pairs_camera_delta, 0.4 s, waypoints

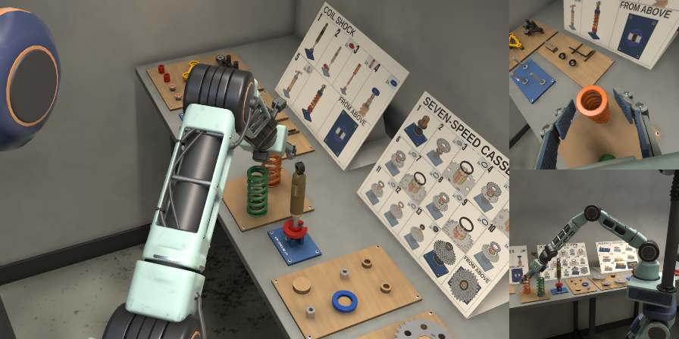R 42 -46 1548, 14 15 98, 97 16 -17, 77. Base. Camera 1053, 1 -77 -64

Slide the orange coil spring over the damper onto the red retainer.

position x=-1 y=+0 z=+0 grip=-39
